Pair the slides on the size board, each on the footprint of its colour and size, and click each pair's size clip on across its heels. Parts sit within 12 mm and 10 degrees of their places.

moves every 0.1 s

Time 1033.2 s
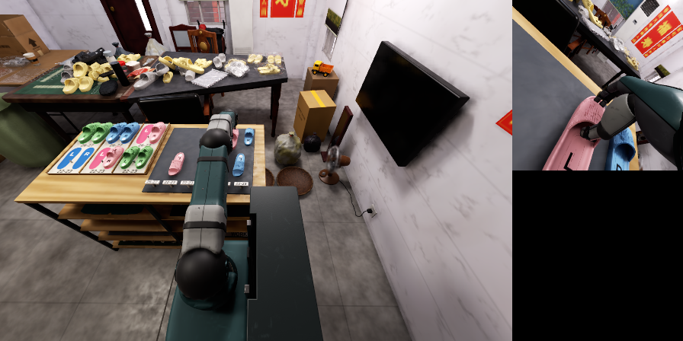C550 R465677473499600509499491600053t515512625i521580626m504580625e471597356 E410550

Rt500510500i500488500m500488500
Rt500509500i500494500m500495500
R500497500t500499500i500499500m500500499
R499493500t500503499i500497499m500499499
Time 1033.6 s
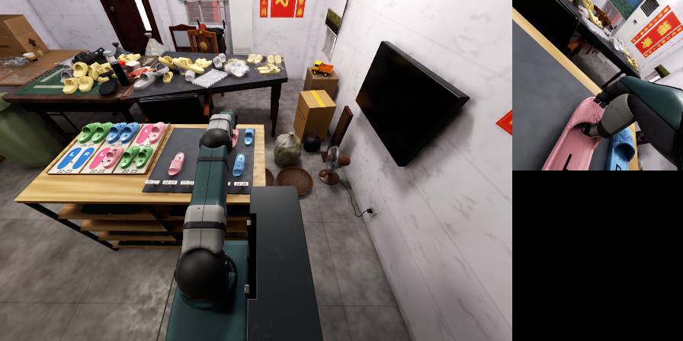C550 R465676473499600509499491600044t515516625i521575626m504575625e471597356 E410550

R496482505501500500500t500507498i499493498m500496498
R491472511503499500500t501511498i499492498
R485465519505499501500m500496499
R482464523506499501500t501509499i500491498m500495499
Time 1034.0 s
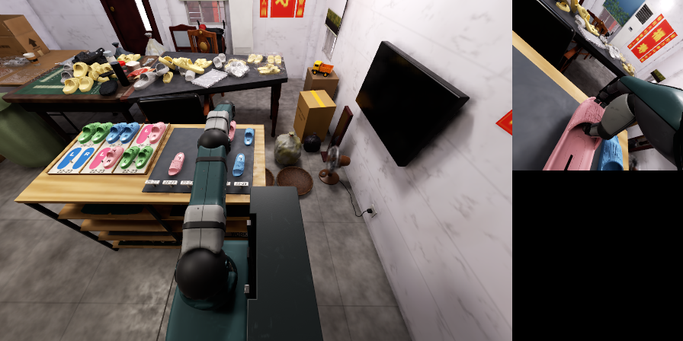C550 R461664479498599514498486599039t515519623i521573625m504573625e469598356 E410550

R485470518505499501500i500491499
R491479510503499500500
R496488504
R499496501501500500500
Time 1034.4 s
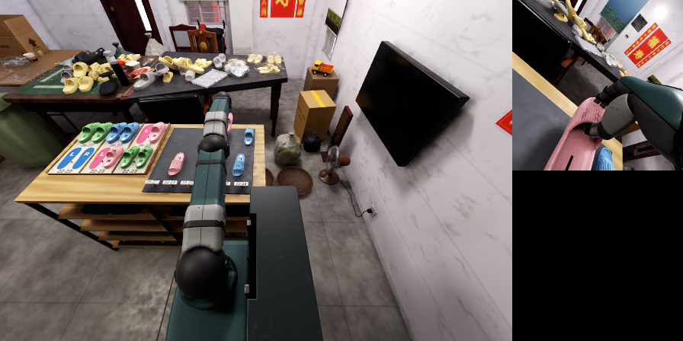C550 R457656483498598518497482598039t516519623i521572626m504573625e467604357 E410550

hold
hold
hold
B504500500
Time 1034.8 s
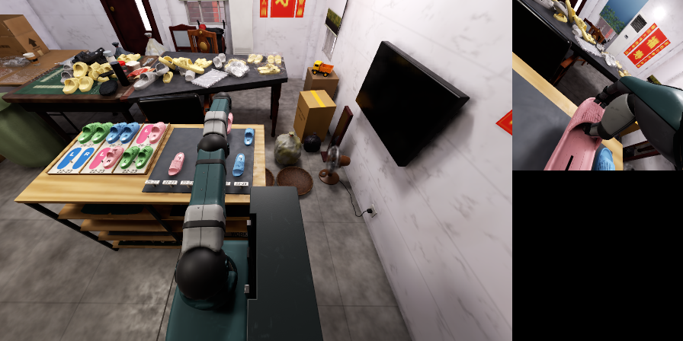C550 R457656483498598518497482598039t516519623i521572626m504573625e467603357 E410550

B511500500
B520500500
B528500500
B536500499
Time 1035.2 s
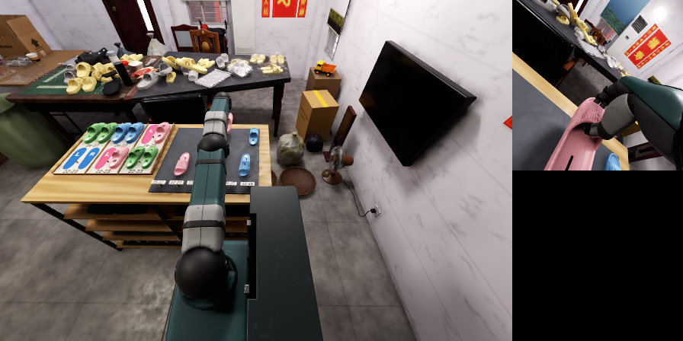C550 R457656483498598518497482598039t516519623i521572626m504573625e469603357 E410550

B543500499
B549500499
B554500499
Rt499508499 B560500499
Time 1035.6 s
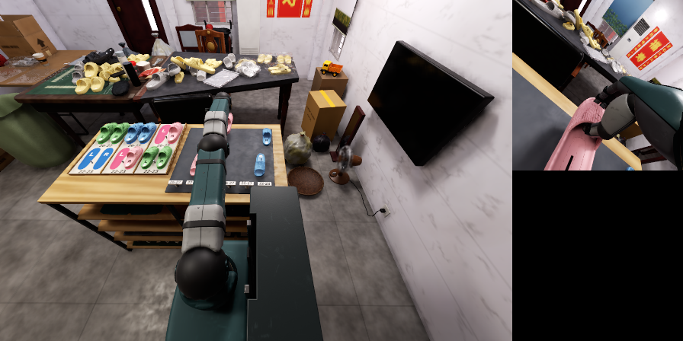C550 R457656483498598518497482598039t515519623i521572626m504573625e470603357 E410550

B564500499
B567500499
B570500499
B572500498
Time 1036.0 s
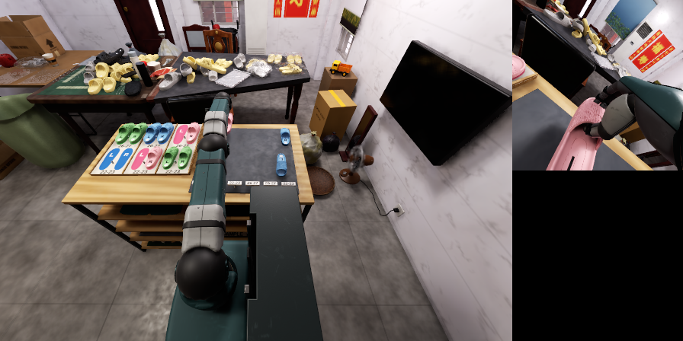C550 R457656483498598518497482598038t514519623i521572626m504573625e471603357 E410550

B572500498
B572500499
B570500499
Rt501508500m500495499 B568500499
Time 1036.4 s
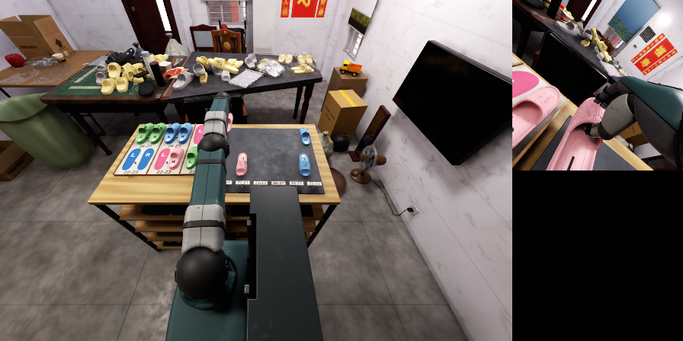C550 R457656483498598518497482598038t514519623i521572626m504573625e471603357 E410550

B564500499
B560500499
B555500499
B550500499
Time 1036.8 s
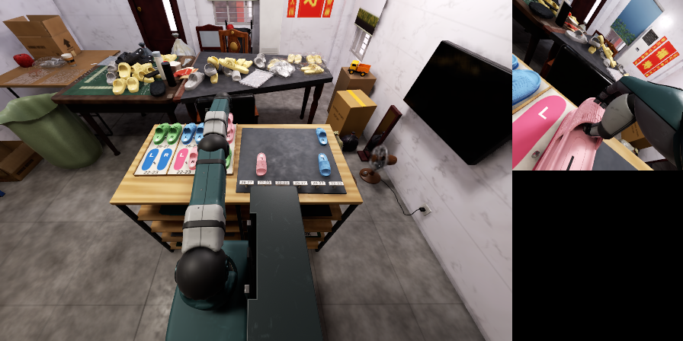C550 R457656483498598518497482598039t514519624i521573626m504573625e470603357 E410550

B543500499
B536500499
B529500500
B521500500
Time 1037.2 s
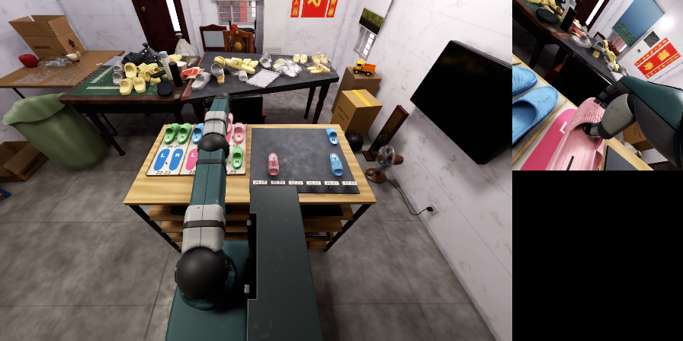C550 R457656483498598518497482598039t515519624i521573626m504573625e469603357 E410550

B513500500
hold
hold
R501500500 B500500500
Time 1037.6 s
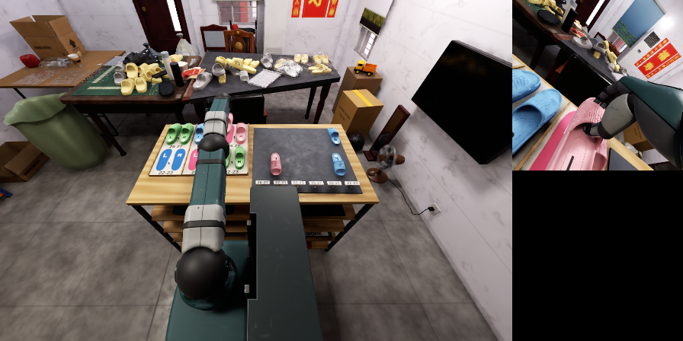C550 R457656483498598518497482598039t515519624i521573626m504573625e467603357 E410550

R501503501500501501500
R500507501501501501500
R502513501501501501500t502508499i500491498
R503518502501502502500
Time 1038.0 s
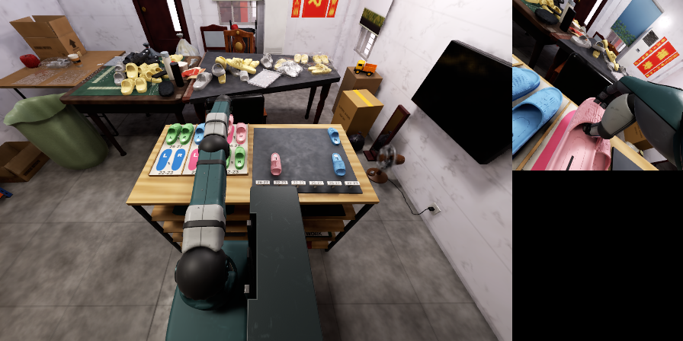C550 R458660484496598519499481598039t515519624i521573626m504573625e468604357 E410550

R501522501
R500523500
R500522500
R500519500
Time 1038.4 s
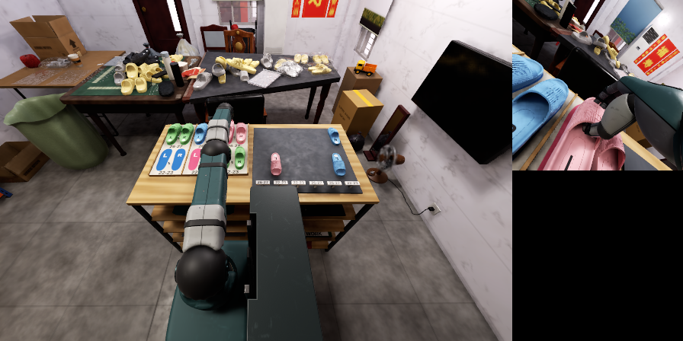C550 R458670484496598519500481598039t516519624i521572626m504573625e468610358 E410550

R500515500
R500509499
R500504500
hold
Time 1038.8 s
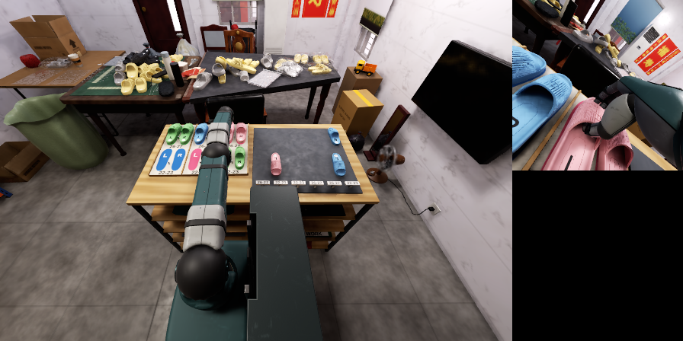C550 R458674484496598519500481598039t516519624i521572626m504573625e468613358 E410550

R500500500
hold
Rt500506499i500493498m500497499
Rt500502500i500498500m500499500
R500499500t500499500i500501500m500501500
R500498500t500497500i500503500m500503500
Rt500495500i500505500m500505500
